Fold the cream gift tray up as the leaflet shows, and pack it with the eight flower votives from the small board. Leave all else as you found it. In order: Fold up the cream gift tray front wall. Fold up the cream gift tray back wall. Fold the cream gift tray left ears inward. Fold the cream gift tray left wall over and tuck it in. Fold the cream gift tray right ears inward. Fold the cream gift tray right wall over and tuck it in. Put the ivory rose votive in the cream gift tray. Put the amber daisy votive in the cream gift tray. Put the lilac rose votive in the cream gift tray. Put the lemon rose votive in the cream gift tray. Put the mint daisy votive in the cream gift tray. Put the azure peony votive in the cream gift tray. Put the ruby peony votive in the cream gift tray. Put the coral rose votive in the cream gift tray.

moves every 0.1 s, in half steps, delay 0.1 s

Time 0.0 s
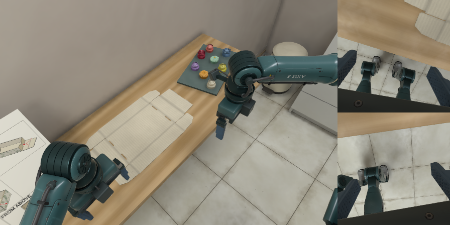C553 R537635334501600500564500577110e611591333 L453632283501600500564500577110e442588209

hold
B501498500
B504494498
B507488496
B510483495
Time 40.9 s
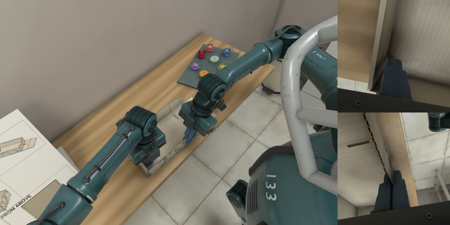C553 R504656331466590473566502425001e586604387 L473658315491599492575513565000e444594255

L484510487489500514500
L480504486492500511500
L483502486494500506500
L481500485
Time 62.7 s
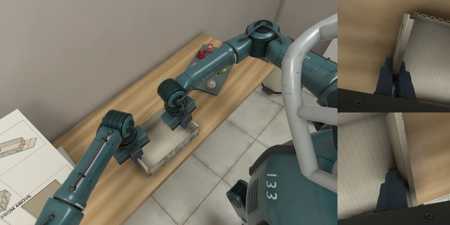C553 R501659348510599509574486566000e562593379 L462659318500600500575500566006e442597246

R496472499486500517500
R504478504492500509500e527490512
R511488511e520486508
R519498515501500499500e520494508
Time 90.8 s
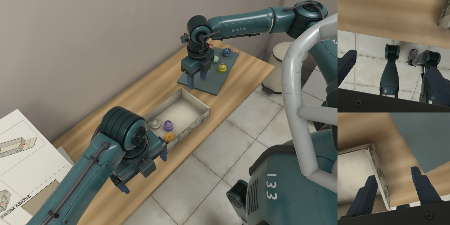C553 R520641388500600500575500566053e596588388 L476627295500600500575500566110e441583230

R576504588
R577506587
R576508588e556502494
R576512588e545502494
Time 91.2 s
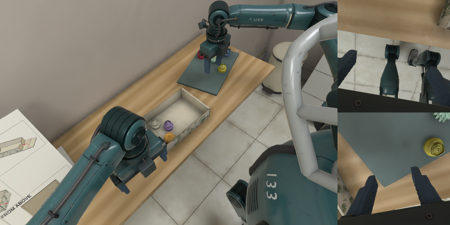C553 R537643408500600500575500566053e609589387 L476627295500600500575500566110e441583230

R572512581e537506494
R544510549e521502496
R514504517e503500500
hold
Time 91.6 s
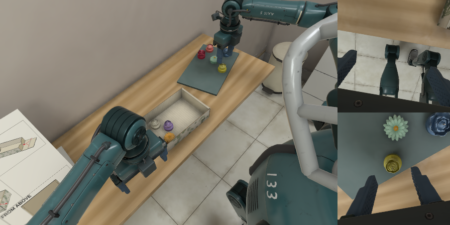C553 R547644419500600500575500566053e615590386 L476627295500600499575500566110e441583230

hold
R497518500
R497540500
R499562499
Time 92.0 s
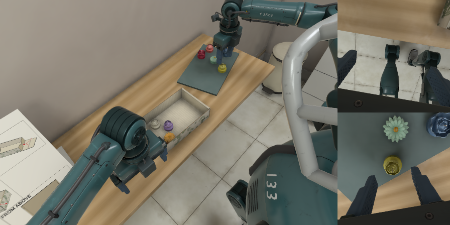C553 R546649419501600500575500566053e614591387 L476627295500600500575500566110e441583230

R500570500500500500496
R500552500
R499522501500500500496
R500504500
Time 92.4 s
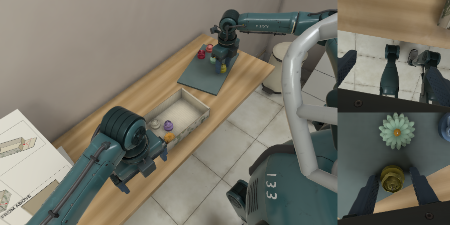C553 R546659419501600500575500566045e613595387 L476627295500600500575500566110e441583230

R500500500501500501496
hold
R500500500500500500496
hold
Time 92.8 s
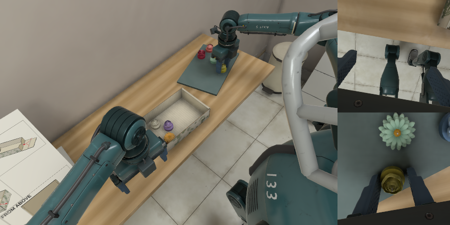C553 R546659419500600500575500566037e614595387 L476627295500600500575500566110e441583230

R500488500500500500496
R500464500
R497446497500500500496
R493440493
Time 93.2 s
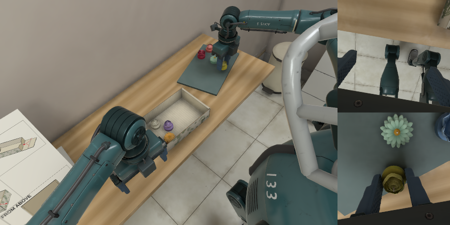C553 R546653419500600500575500566035e614593387 L476627295500600499575500566110e441583230

R483446483
R467460468
R446474450
R424482432e449482506
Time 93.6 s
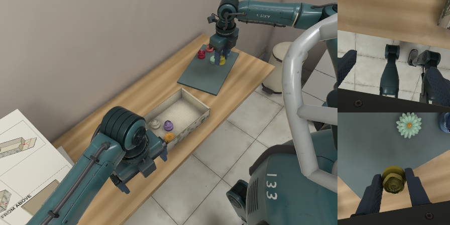C553 R539643412500600500575500566035e610590387 L476627295500600499575500566110e441583230

R414486419
R411490416
R413496418
R418500423
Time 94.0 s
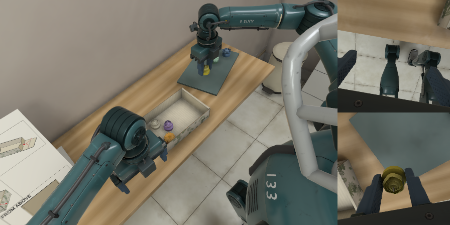C553 R520641394501600501575499566035e595588388 L476627295500600499575500566110e441583230

R423502427
R424504429
R424506429
R424508429
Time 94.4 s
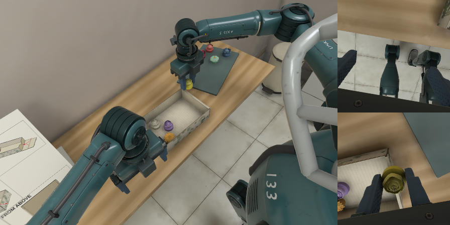C553 R503642378501600501575499566035e578588385 L476627295500600499575500566110e441583230

R424510429e420498473
R424514429e420498467
R439514443
R470508471
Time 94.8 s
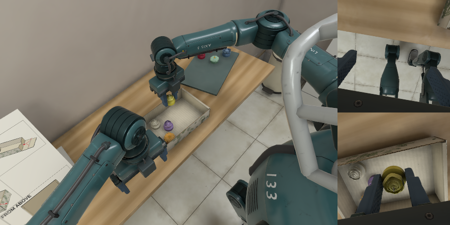C553 R488645363501600501575499566035e561588378 L476627295500600500575500566110e441583230

R494502494499500501500
hold
hold
hold
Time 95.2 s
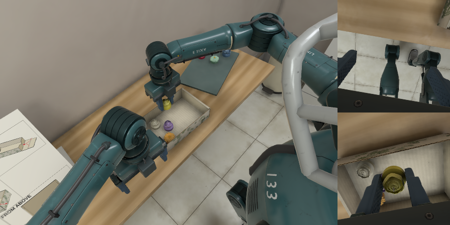C553 R487645362500600500575500566035e561588378 L476627295500600499575500566110e441583230

R499530501
R499562501
R501568501
R501554501
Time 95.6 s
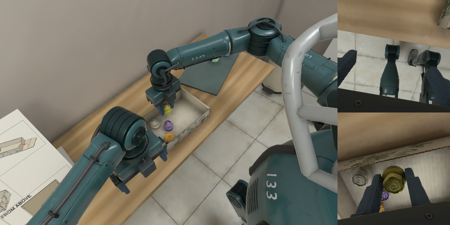C553 R487655362500600500575500566035e560593378 L476627295500600499575500566110e441583230

R500540500
R500528500500500500510
R500514500500500500509
hold
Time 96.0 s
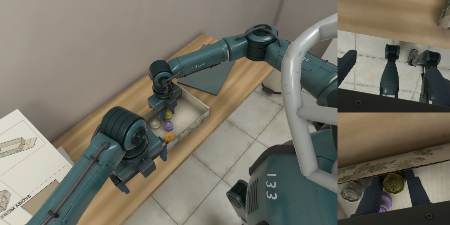C553 R487662362500600500575500566044e560597378 L476627295500600499575500566110e441583230

hold
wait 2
R500464500
R500432500
R501426501
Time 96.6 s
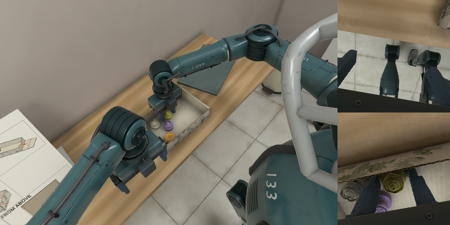C553 R487656362500600500575500566044e561593378 L476627295500600499575500566110e441583230

R506438508500500500509
R520454528500502500500
R537472550
R557482579500506500500
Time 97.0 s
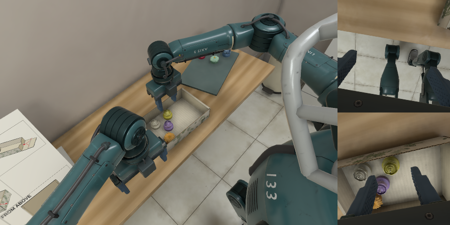C553 R490644367500600500576500565053e566588381 L476627295500600500575500566110e441583230

R575484598500508500500
R583488609500508500500
R583494609501508499500
R576498602501508499500e569496512
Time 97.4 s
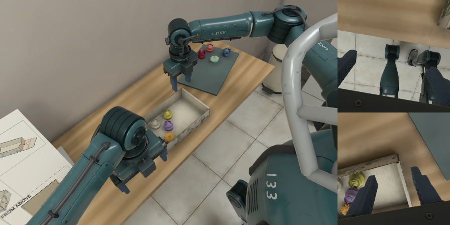C553 R506641388500600500579500561053e584588387 L476627295500600500575500566110e441583230

R572500595500506500500e559496508
R569502593500506500500
R568504591501506499500
R569506590501506499500
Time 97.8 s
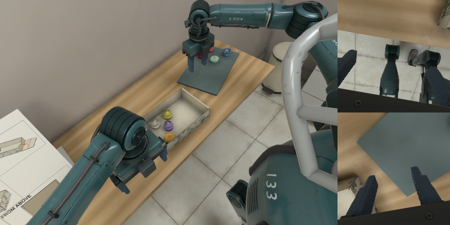C553 R522642410500600500582500557053e595588388 L476627295500600500575500566110e441583230

R569508590500508500500
R570512591500508500500
R565514586501506499500
R539510552
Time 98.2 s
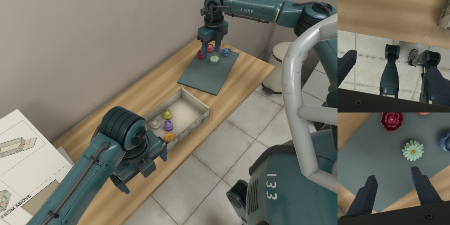C553 R537644430500600500585500552053e600590388 L476627295500600500575500566110e441583230

R512502517
hold
hold
R500520497
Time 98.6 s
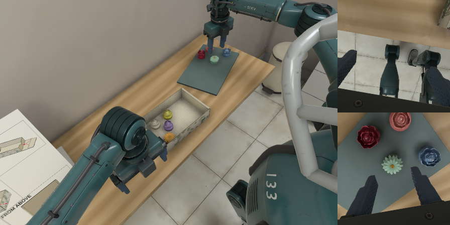C553 R540644434501600500586499552053e600590388 L476627295500600500575500566110e441583230

R500542497
R500562497
R499570499500500500496
R500550500
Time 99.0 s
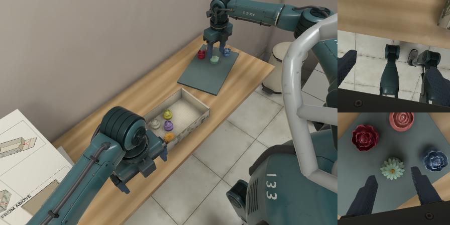C553 R540654433501600500586499552053e600595388 L476627295500600500575500566110e441583230

R500522500500500500496
hold
R500502500500500500496
hold
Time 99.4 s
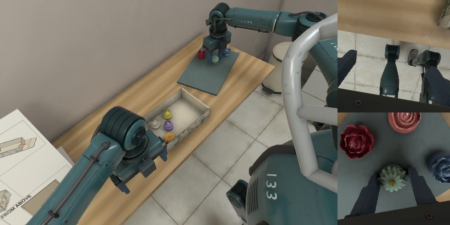C553 R540659433501600500586499552042e599596388 L476627295500600500575500566110e441583230

R500500500500500500496
R500496500
R500474500500500500496
R500452500
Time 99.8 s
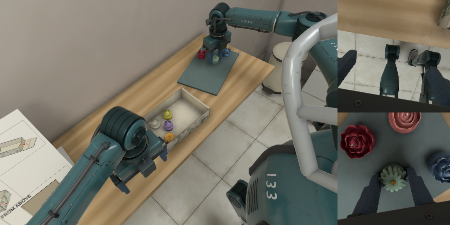C553 R540657434501600500586499552041e600596388 L476627295500600499575500566110e441583230

R497440494
R494442486e503472500
R485456469e507474499
R477472452500498500500
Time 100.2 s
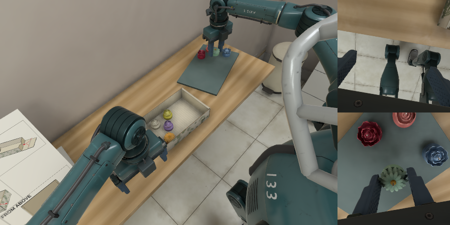C553 R538645430501600501586499552041e601590388 L476627295500600499575500566110e441583230

R465482427500496500500
R455486406499494501500
R448488393497494500500
R444490386497494500500
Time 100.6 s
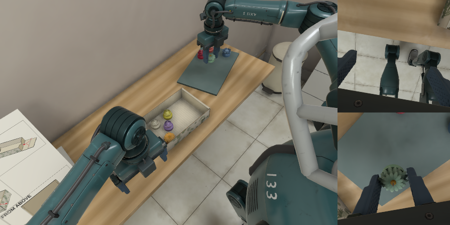C553 R529642411500600501584499555041e601589388 L476627295500600499575500566110e441583230

R443494383500492500500
R448498387500492500500
R449500395497494500500e458490498
R452502400497494500500
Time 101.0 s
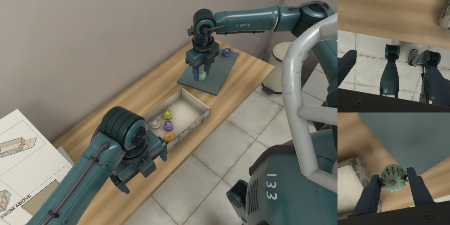C553 R518641386501600500581499559041e593587388 L476627295500600499575500566110e441583230

R454502404500494500500
R454506404500494500500
R454508404499494501500
R454510404499494501500
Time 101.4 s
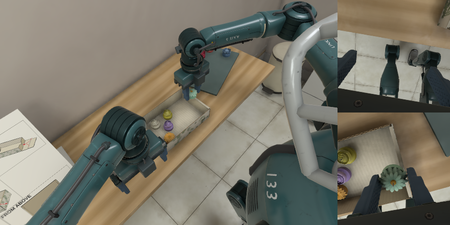C553 R508642365501600500578499563041e580587386 L476627295500600499575500566110e441583230

R455512406500494500500
R458514411500494500500
R475510445
R491502483
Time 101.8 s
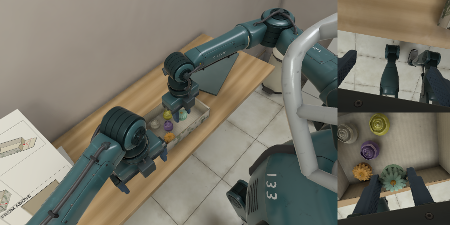C553 R500645347501600501575499566041e567588381 L476627295500600499575500566110e441583230

hold
hold
R500500500
hold
R501518501
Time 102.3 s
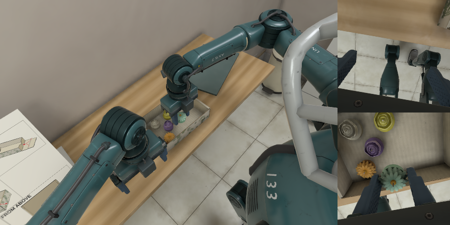C553 R500645347500600500575499566041e567588381 L476627295500600500575500566110e441583230

R501548501e501514501
R501564501
R500560500
R500548500
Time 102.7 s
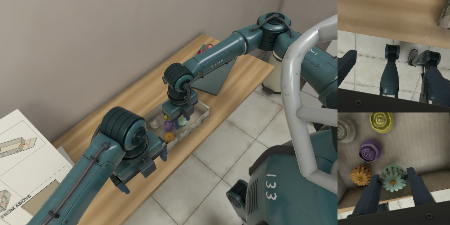C553 R500655347501600500575499566041e567593381 L476627295500600500575500566110e441583230

R499534501
R500520500500500500510
R500508500500500500509
hold
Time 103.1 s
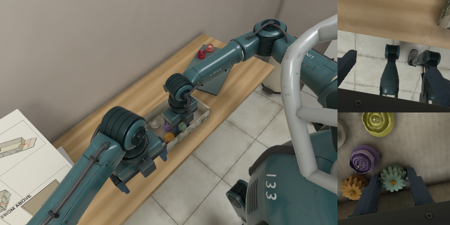C553 R500661347501600500575499566046e566595381 L476627295500600500575500566110e441583230

hold
hold
hold
R500464500
R501432501
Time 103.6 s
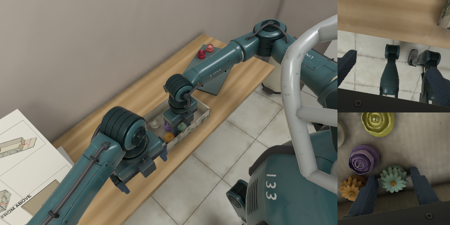C553 R500659347500600500575500566050e567594381 L476627295500600499575500566110e441583230

R503426503
R506438508500500500503
R513458524500502500500
R525474544500504500500
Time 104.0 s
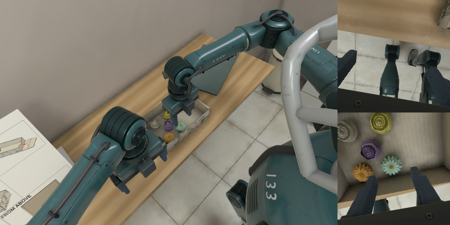C553 R502645350500600500576500565053e570588382 L476627295500600500575500566110e441583230

R540484570500506500500
R553486594500510500500
R564488610500512500500
R569492618500514500500e585496513
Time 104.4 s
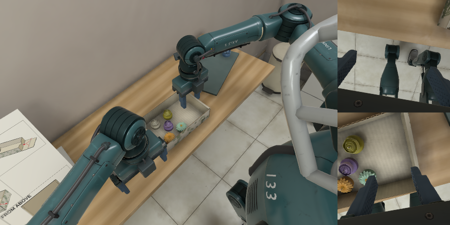C553 R512642369500600500580500560053e586588387 L476627295500600500575500566110e441583230

R569494618501512499500
R565496614501512499500
R562500605500512500500
R558502598500510500500
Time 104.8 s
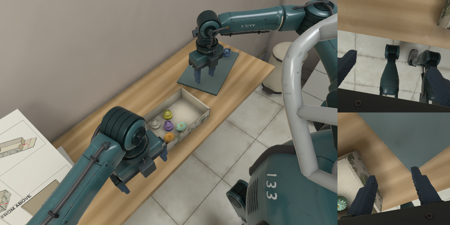C553 R527641394500600500585500552053e602588388 L476627295500600500575500566110e441583230

R555502596501510499500
R555502596501510499500
R555502596500510500500
R555504596500510500500e513500498
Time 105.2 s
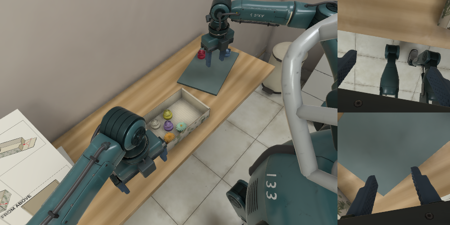C553 R539642415500600500589500546053e608590387 L476627295500600500575500566110e441583230

R555506596501510499500e504494499
R555508596503510500500
R555510596501510501500
R552512587500510500500
